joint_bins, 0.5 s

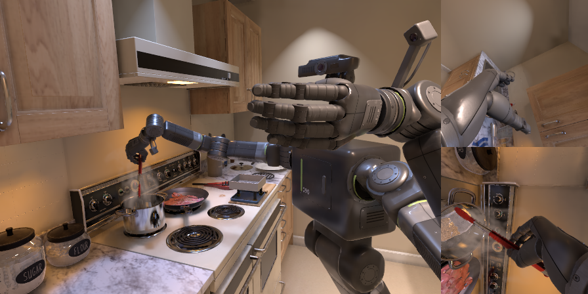R joints 89 50 -62 68 32 -91 -8, 580 -541 328, -16 -69 -70, 99 -10 -12, 5, tips 16 33 123, 21 55 125, 4 53 123, -12 51 120, -27 49 108. L joints 47 63 18 132 50 -82 131, 395 371 578, 83 -53 17, -55 -83 11, 96, tips 15 12 123, 21 -106 124, 4 -106 125, -13 -107 122, -28 -104 102. Torso joints 392. Base. Camera 550 687 567, -26 -95 -16, -96 27 -4

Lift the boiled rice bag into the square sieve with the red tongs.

128 128 128 128 128 128 128 0 128 128 128 128 128 128 128 128 128 128 128 128 128 128 128 128 128 128 128 128 128 128 255 128 128 128 128 128 128 128 128 128 128 128 128 128 128 128 128 128 128 128
